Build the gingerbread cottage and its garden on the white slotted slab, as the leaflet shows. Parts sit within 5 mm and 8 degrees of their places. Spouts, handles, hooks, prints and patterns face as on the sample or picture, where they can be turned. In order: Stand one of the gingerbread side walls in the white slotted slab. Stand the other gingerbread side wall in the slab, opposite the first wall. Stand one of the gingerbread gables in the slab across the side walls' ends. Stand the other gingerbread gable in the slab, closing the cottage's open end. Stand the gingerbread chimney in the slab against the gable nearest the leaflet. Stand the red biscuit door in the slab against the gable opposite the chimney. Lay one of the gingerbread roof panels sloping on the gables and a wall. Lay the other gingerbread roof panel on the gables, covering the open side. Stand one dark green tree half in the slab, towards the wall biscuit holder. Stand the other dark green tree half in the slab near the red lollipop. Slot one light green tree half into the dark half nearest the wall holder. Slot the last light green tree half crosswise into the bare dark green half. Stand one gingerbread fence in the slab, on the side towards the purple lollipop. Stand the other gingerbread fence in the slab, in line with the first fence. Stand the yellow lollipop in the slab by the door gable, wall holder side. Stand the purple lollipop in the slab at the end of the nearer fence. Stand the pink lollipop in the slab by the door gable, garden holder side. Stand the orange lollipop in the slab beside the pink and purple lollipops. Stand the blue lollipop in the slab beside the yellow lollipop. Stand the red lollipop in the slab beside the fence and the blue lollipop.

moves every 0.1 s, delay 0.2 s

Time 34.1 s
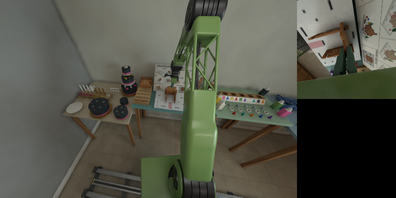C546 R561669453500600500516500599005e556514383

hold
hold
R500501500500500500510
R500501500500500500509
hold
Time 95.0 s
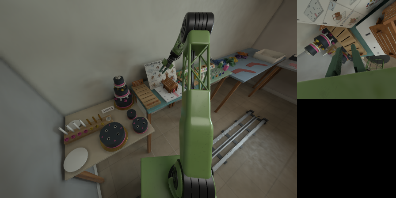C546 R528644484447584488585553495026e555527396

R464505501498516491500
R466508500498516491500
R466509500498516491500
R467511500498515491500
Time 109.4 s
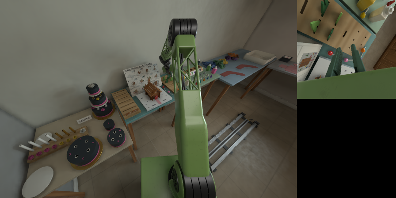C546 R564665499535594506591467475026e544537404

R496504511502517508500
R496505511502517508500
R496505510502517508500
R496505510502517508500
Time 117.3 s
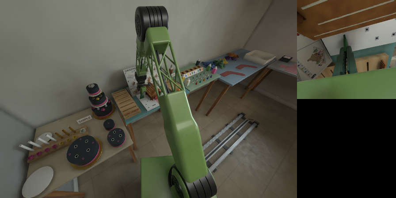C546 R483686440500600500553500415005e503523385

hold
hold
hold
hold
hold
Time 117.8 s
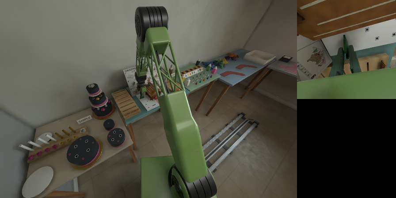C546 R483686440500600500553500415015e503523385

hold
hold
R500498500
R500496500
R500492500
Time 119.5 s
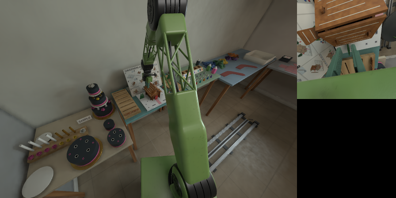C546 R499661449500600500553500415026e518510376

R540499537
R538506539
R536511541
R535514541
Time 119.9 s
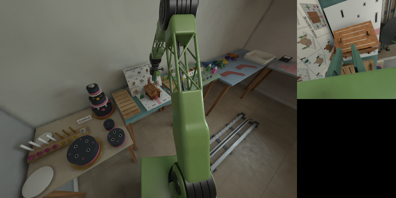C546 R517656463500600500553500415026e530512381

R533516541
R532516541
R532517542
R531516543
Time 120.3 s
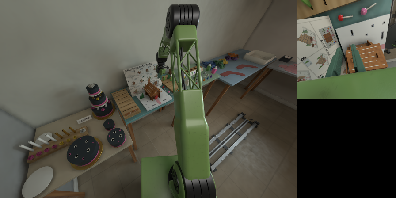C546 R534662483500600499553500415026e540527396

R531515544
R530513545
R530512545
R529511545
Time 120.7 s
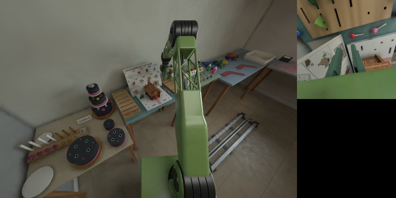C546 R547669502500600499553499415026e548543408

R530510545
R528510544
R525509540
R518507529
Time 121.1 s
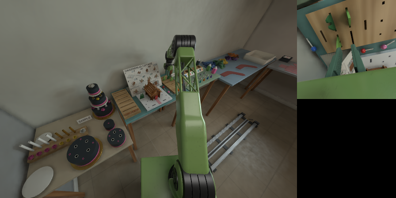C546 R560673521500600499553499415026e556563419

R511506518
R504507508
R501511503
R500507500
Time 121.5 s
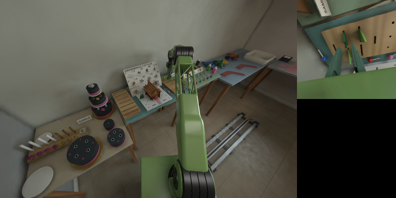C546 R567676532500600500553500415026e559574423

hold
hold
hold
R500506500
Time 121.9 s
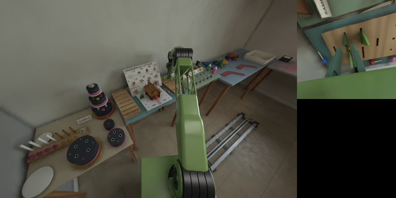C546 R567679532500600500553500415026e559576424

R500511500
R500515500
R500515500
R500513500
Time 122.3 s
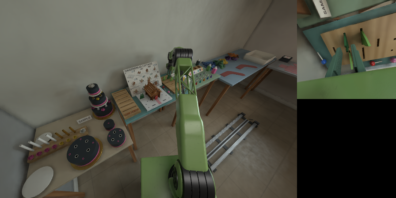C546 R567682532500600500553500415026e559577425

R500510500
hold
hold
R500500501500500500474
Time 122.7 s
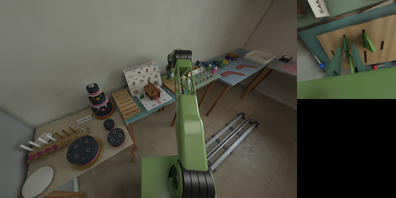C546 R567687532500600500553500415026e559580426

hold
R500500500
hold
hold
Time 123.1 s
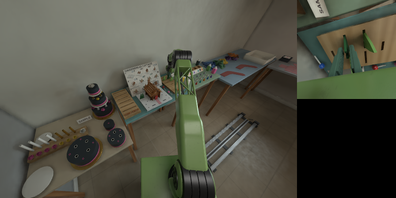C546 R567687532500600500553500415011e559580426

hold
hold
hold
R500498500
R500496500
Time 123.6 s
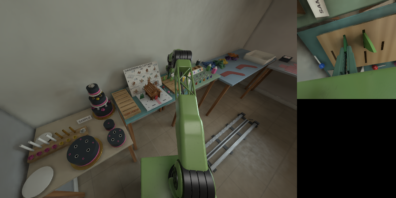C546 R567687532500600500553500415005e559580426

R500492500
R500490500
R500488500
R499488499
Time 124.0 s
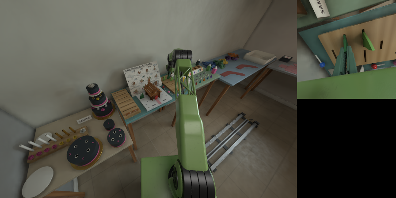C546 R567684532500600500553500415005e559578425

R497491493
R493495486
R487495475
R482495465
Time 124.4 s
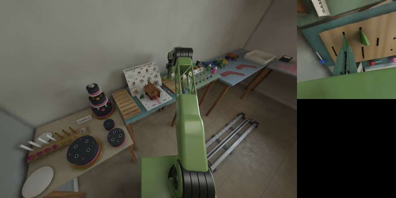C546 R566680529500600500553500415005e558572423

R478493457
R477494455
R477495455
R477495455
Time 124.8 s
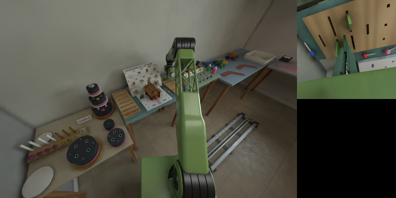C546 R557678512500600501553500415005e553553414

R476495455
R476496455
R476500456
R475503458
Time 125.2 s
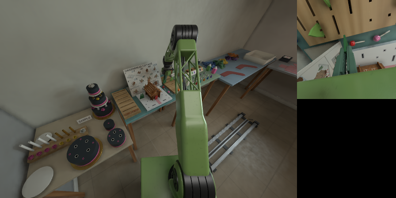C546 R547676493500600500553500415005e547538404

R476504461
R480505465
R487505476
R493506487
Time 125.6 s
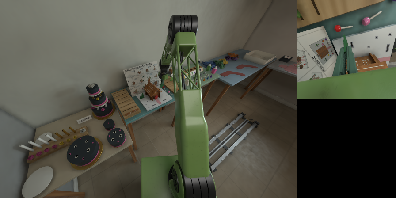C546 R537678476500600500553500415005e541529398

R497508494
R499509498
R500507501
hold
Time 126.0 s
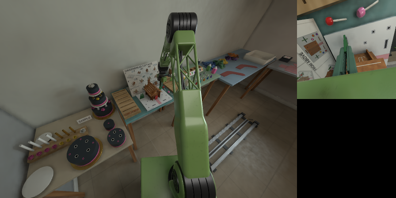C546 R535680472500600500553500415005e539529397

R500500500
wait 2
R500502500
R500504500
R500506500
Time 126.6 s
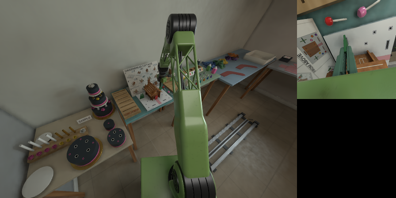C546 R535682472500600500553500415005e539530398

R500508500
R500508500
R500507500
R500504500
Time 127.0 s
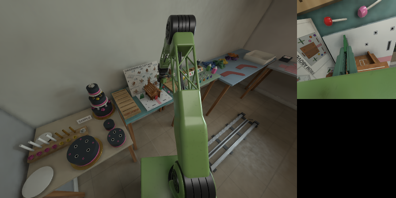C546 R535685472500600500553500415005e539532400

hold
hold
R500500500500501500510
R500500500500500500509
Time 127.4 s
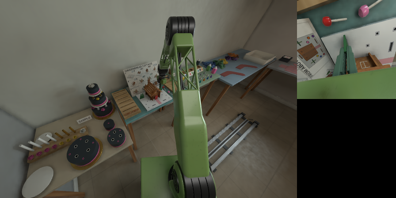C546 R535686472500600500553500415005e539532400

hold
hold
hold
hold
hold
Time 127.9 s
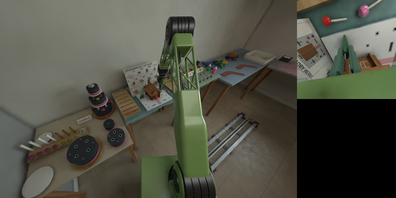C546 R535686472500600500553500415015e539532400

hold
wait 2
R500498500
R500496500
R500492500
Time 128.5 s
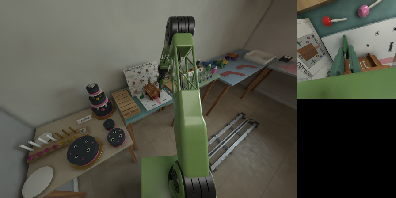C546 R535686472500600500553500415015e539532400

R500488500
R500486500
R501488501500500500511
R505492506
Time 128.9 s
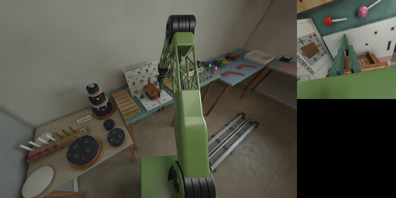C546 R535683472500600500553500415015e539530398

R511494513
R520495524
R528495534
R532495539
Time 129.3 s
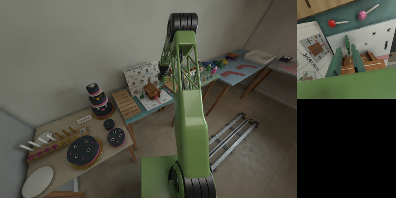C546 R537678475500600500553500415026e541529398

R534495540
R534495540
R535496541
R534495541
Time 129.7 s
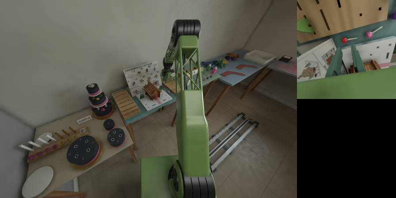C546 R550676491500600500553500415026e549537404

R534495541
R532496538
R528497534
R520499525
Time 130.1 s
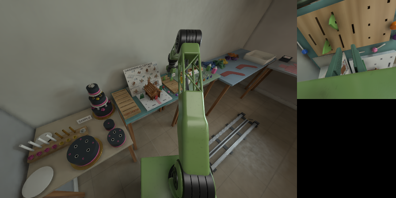C546 R567674510500600499553500415026e560552413

R512502515
R505506506
R502509502
R500507501
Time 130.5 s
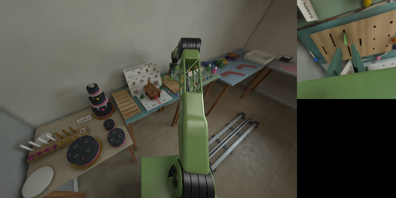C546 R575674520500600500553500415026e564560417

hold
hold
hold
R500505499
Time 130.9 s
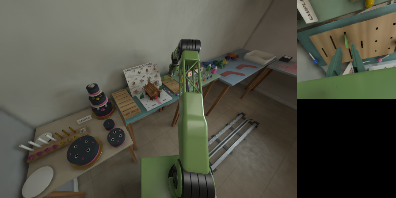C546 R575676520500600500553500415026e564561417

R500510499
R500514500
R500514500
R500512500
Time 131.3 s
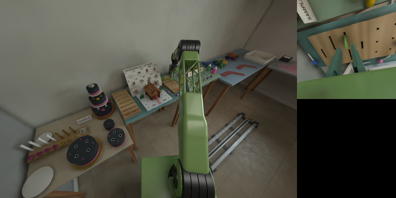C546 R575679520500600500553500415026e564563418

R500508500
R500504500
hold
R500500500500501500474
